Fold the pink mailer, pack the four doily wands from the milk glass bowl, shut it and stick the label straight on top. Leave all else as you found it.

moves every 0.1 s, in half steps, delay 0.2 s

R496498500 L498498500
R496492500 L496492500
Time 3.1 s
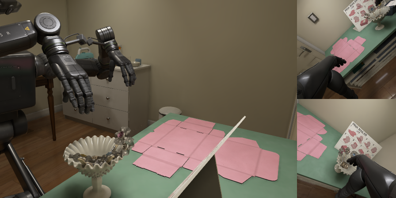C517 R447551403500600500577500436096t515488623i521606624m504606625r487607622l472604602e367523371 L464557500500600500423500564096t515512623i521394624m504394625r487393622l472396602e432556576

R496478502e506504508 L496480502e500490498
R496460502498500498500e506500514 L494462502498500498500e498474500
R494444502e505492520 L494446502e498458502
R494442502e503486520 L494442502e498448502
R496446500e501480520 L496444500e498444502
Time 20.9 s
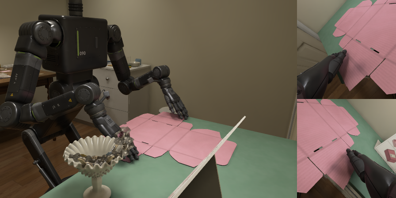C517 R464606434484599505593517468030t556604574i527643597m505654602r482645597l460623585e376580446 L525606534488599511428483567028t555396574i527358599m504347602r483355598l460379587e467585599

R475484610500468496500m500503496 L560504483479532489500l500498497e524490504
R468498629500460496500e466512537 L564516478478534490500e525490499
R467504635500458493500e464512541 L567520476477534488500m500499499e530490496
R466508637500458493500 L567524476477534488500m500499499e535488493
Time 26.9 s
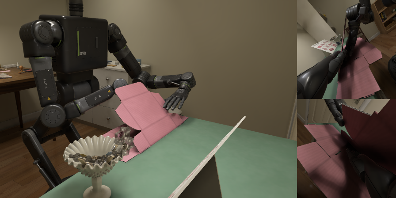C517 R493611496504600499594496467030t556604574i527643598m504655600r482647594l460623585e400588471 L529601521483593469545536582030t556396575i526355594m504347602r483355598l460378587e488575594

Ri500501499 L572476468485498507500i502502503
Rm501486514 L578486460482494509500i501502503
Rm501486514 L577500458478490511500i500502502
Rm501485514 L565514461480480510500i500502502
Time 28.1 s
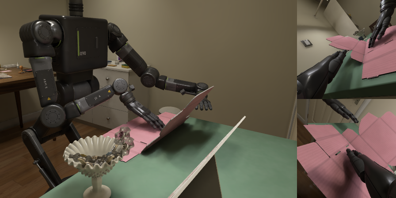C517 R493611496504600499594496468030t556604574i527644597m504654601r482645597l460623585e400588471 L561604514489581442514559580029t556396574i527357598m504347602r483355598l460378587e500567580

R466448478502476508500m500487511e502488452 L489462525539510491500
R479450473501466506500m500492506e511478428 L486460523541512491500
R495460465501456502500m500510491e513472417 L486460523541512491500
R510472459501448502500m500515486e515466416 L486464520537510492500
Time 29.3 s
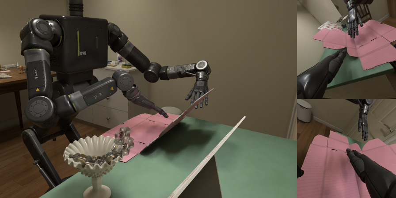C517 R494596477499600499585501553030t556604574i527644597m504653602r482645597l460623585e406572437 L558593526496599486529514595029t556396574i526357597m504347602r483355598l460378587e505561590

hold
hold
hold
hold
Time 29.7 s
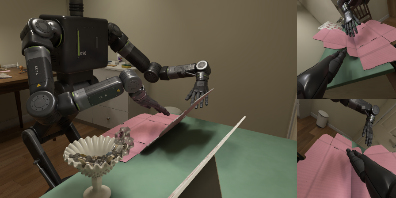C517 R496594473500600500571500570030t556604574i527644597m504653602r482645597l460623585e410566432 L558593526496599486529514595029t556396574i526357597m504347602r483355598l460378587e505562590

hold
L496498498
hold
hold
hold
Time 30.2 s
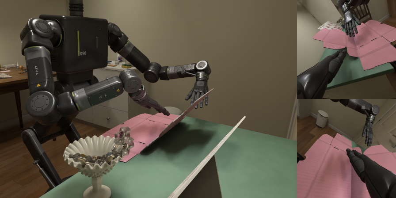C517 R496594473500600500572500570030t556604574i527644597m504653602r482645597l460623585e410567432 L558593526496599486529514595029t556396574i526357597m504347602r483355598l460378587e505562590

Ll500499499
Lt510507504i498505505m500508507r500501502
Lt522532520i494515514m499542523r500521515l501508507
Lt514562538i491524520m500589510r504573519l506543518
Lt481586545i491531520m502595472r507599484l515576499
Lt443587530m503565453r506576455l516570470
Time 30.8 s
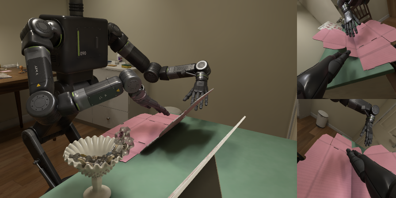C517 R496594473500600500572500570030t556604574i527644597m504653602r482645597l460623585e410567432 L558593526496599486529514595029t571413586i522366606m504373620r483368609l461383592e504562590

Li498514507m502523464r504533454l506539459
Lt470528500r501506478l506510474
Lt492511497m500501494r500501493l504500489
Lt494504499m500500496r500500495l502500495
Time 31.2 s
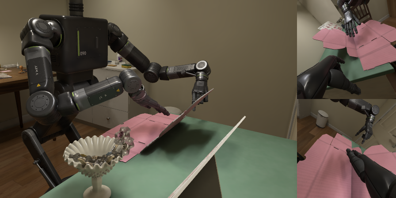C517 R496594473500600500572500570030t556604574i527644597m504653602r482645597l460623585e410567432 L558593526496599486529514595062t529502626i515392622m506456581r490459575l475461571e504562590

hold
Rt510493505i498495506m500492507r500499502
Rt523468521i494484516m499458523r501481516l501492508
Rt514438539i490471523m500411510r504428520l506461520
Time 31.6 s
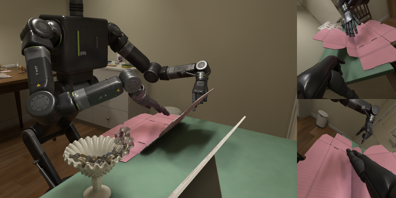C517 R496594473500600500572500570030t556604574i527644597m504653602r482645597l460623585e410567432 L558593526496599486529514595072t516512623i515394624m506457575r490460566l479461560e504562590

Rt481414545i491470519m502405472r507401486l515426503
Rt442413530i494477512m503436453r507422455l517427470
Rt446442512r504466450l507456457
Rt470471500l505490471
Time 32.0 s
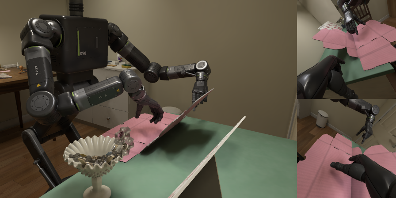C517 R496594473500600500572500570036t563532619i516611622m505553601r488556605l473564600e410567432 L558593526496599486529514595072t516512623i515394624m506457575r490460566l479461560e505562590

Rt491489498m500499494l504500490
Rt494496499r500500498l502500497
R497502499500498500500 L495498496
R491522493500486500500 L483510475503500501500
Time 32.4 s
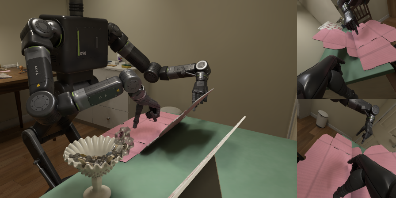C517 R496594473500600500572500570070t520489624i515604624m506544576r490540567l478539561e410567432 L558593526496599486529514595072t516512623i515394624m506457575r490460566l479461560e505562590

R488542488500476500500 L468524454504500500500
R487550487500476500500 L459534440506502499500
R492544491499484498500 L459532443
R495534496499490498500 L468522459503500498500
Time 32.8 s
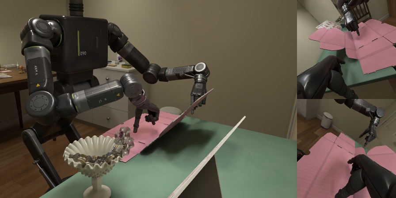C517 R495599472499600500564500577071t515488623i515604624m506544575r490540566l479539560e409567432 L555596520496599488529513595072t516512623i515394624m506457575r490460566l479461560e504563588

R499528498500494500500 L476512479
R500518500500496500500 L471498501
L455490518
Ri501503499 L445478521
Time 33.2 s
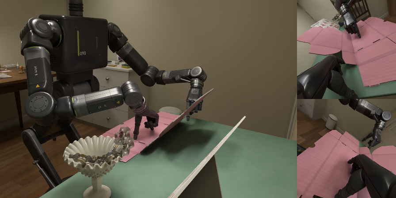C517 R495604471500600500559500581072t516486623i515604624m506544575r490540566l479539560e409567432 L549600514497599490529510595072t515512623i515394624m506457575r490460566l479461560e501566585

Rt498503501 L443470518
Ri501504499 L442468505498496501500
L441470496497490502500i501500500
Rt497504501i501505498 L441476480497486502500
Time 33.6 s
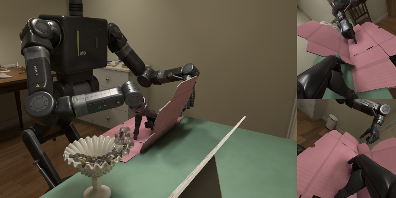C517 R495604471501600500559499581073t516486622i515603624m506544575r490540566l479539560e409567432 L539596517497599490529510595071t515512623i515394624m506457575r490460566l479461560e496570592

L445484468495484503500
L452494454494484501500
Rt497504501 L459500448494484501500i501497499
R497514499 L472510442494490501500
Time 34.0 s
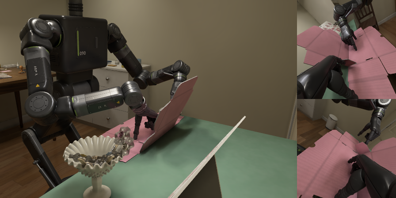C517 R495604471501600500559500581074t516486623i515606623m506544575r490540566l479539560e409567432 L528592513497599487519513597070t515512623i515397624m506457575r490460566l479461560e490574595

L484514447496494500500
Rt497505501 L497506483
Ri501501500 L506494529503498501500i500498499
L511490568504496500500
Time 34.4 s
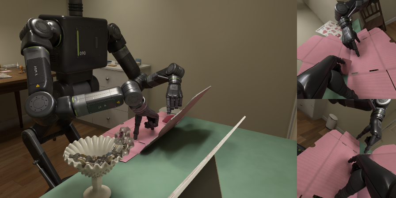C517 R495604471500600499559500581074t516487623i515607623m506544575r490540566l479539560e409567432 L523594503498599484513517598071t515512623i516395624m506457575r490460566l479461560e486577591

Ri502500500 L511498584504492500500
Rt497505501i502499500 L501504588500490500500i499500500e463502571
L485508584494488501500i500501501
Ri501498500 L453510577485490502500i500501501
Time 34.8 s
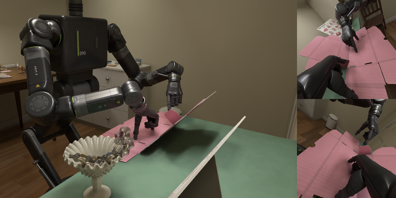C517 R495604471500600499559500581074t516487622i515607623m506544575r490540566l479539560e409567432 L525593513499599485510515598072t515512623i516393623m506457575r490460566l479461560e485577598

Rt496507501i501496501 L424512571477492500500
Ri501494502 L400514567472494500500e351510583
Ri501491503 L391514563469492500500e332502571
Rt496506501i501489504 L391518556466492502500e324490552
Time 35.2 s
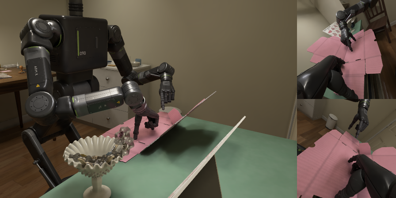C517 R495604471500600499559500581074t515487622i515607622m506544575r490540566l479539560e409567432 L515595530500597474503526597072t515512623i516394624m506457575r490460566l479461560e470578613

Ri501486504 L394524545467490503500e324480534
Ri502485505 L402534527466490506500e335476506
L405544506466488509500e350478480
L411554481464486510500e378478471
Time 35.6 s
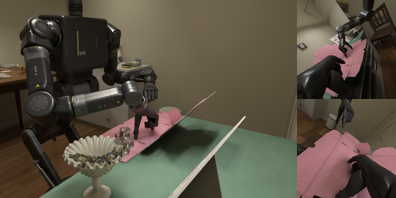C517 R495604471501600499559500581072t514488622i515606623m506544575r490540566l479539560e409567432 L497598539501590456498544590072t515512623i516394624m506457575r490460566l479461560e437577624

Rt498504501 L415562463463484513500e407476481
L420566452464484514500e439480488
Rt499505500i501489502 L425570449465484516500e457490484
L444564445469484511500e476504472
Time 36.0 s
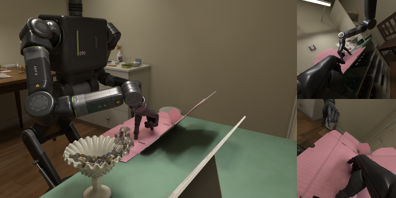C517 R495604471501600500559499581071t514488622i515603625m506544575r490540566l479539560e409567433 L477608535501575434485565574072t515512623i516394624m506457575r490460566l479461560e413572621

Rt499505501i501490502 L469554441475484506500e495518465
Rt499505501 L500534442484488500500e517524471
Rt498505501i501489503 L522514447492492498500e531526481
Rt499505501 L530488461497496495500e535514504
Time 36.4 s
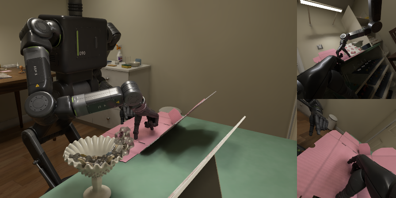C517 R495604471501600500559499581071t514488622i515602624m506544575r490540566l479539560e409567433 L468619525504561421474577558072t515512623i516394624m506457575r490460566l479461560e408573616

Rt500505501 L528468474499496491500e531504521
L523450484502496487500
L522442487502496485500
L527442483504496484500i499495498
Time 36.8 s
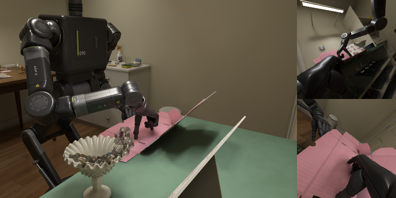C517 R495604471501600500559499581070t514488622i515602625m506544575r490540566l479539560e409567433 L473617518509559420475579556070t515512623i516398625m506457575r490460566l479461560e414576615

L533446480505496485500i499493497
Rt501504501 L537452480518498491500i499489496e554498535
L537456485528502497500i498487495
L529466490525500499500i498485494
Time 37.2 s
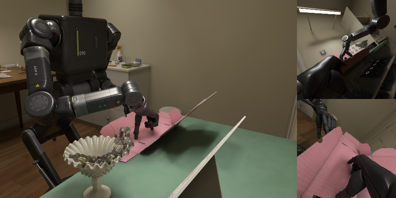C517 R495604471501600500559499581070t514488622i515602625m506544575r490540566l479539560e409567432 L477607516517561422481579558067t515512623i516403627m506457575r490460566l479461560e416575618

L519480496512500500500i498484494
Rt501504501 Li498484494
Ri503490502 Li498485494
L502496496
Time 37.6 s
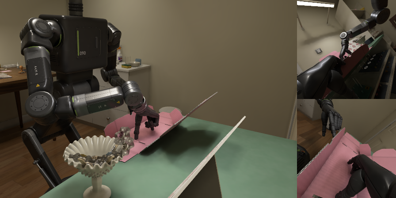C517 R495604471501600500559499581069t515488622i514601625m506544575r490540566l479539560e409567432 L482603515516571431483571568070t515512623i516397625m506457575r490460566l479461560e433573629

Rt502504501
hold
Li498495497
hold
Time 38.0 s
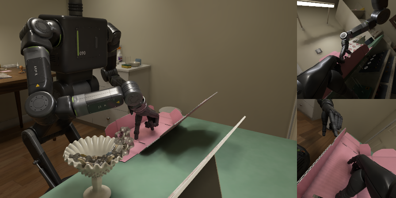C517 R495604471502600500559499581069t515489623i515601625m506544575r490540566l479539560e409567432 L481603514516570431483571568073t515512623i515390622m506457575r490460566l479461560e433573629

Li498496498
Rt502503500 Li498496498
L510496497507500500500i498497498e537494515
Ri503490503 L516490492514502501500e557494517
Rt502504501 L522484489521502499500i499499500e540504501
Rt503504502 L526484489523502500500i499499500e493522469
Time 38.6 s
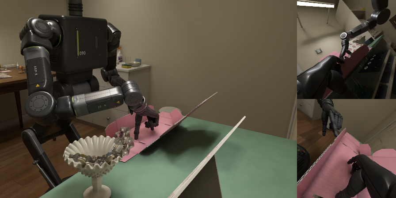C517 R495604471502600500559499581069t515489622i515601625m506544575r490540566l479539560e409567432 L482602514516571431483570569073t515512623i515390622m506457575r490460566l479461560e435572630

L532484488531502500500i500499500e472542438
L539486483538502498500i500499500
Rt502504501i503492502 L545492482545504497500
L547496481544504495500i499500500
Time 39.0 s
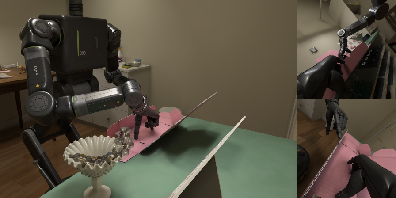C517 R495604471502600500559499581069t515488623i515600625m506544575r490540566l479539560e409567433 L485600513515580442485560579072t515512623i515393623m506457575r490460566l479461560e438575626

Rt503503500i503493501 L542504484537504496500
L534512487524502497500i499501500
L507510500499502503500i499502500
Rt502504501i502492502 L480504514475504506500i499503501
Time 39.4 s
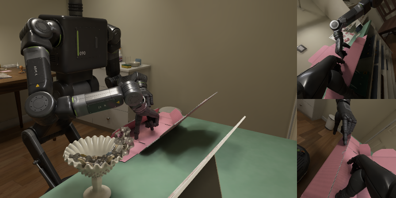C517 R495604471502600500559499581068t515489623i516601625m506544575r490540566l479539560e409567432 L493599510516591463490539592073t515512623i515392623m506457575r490460566l479461560e445583613

Rt502504501i502491502 L463504527460504508500
Ri502490502 L460508531456502508500i500504501e475448590
L467514531459498509500e489446583
L480518533466496506500e490454562
